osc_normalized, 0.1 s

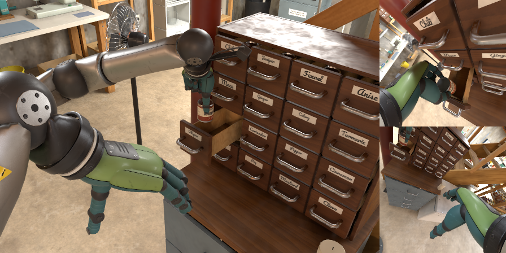R 533 0 365, 0 0 -100, 88 47 0, 96, tips 15 -12 123, 21 106 124, 4 106 125, -13 107 122, -28 104 102. L 652 446 273, 8 0 -100, -2 -100 0, 23, tips 15 -20 124, 15 -72 125, 6 -45 62, -10 -42 56, -22 -42 51. Camera 603 -322 720, 1 83 -56, 100 -1 0

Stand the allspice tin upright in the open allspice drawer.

[0.000, 0.000, 0.000, 0.000, 0.000, 0.000, -1.00, 0.000, 0.000, 0.000, 0.000, 0.000, 0.000, 0.000, 0.000, 0.000, 0.000, 0.000, 0.000, 0.000, 0.000, 0.000, 0.010, 0.012, -0.059, 0.000, 0.000, 0.000, 0.83, 0.000, 0.000, 0.000, 0.000, 0.000, 0.000, 0.000, 0.000, 0.000, 0.000, 0.000, 0.000, 0.000, 0.000, 0.000]
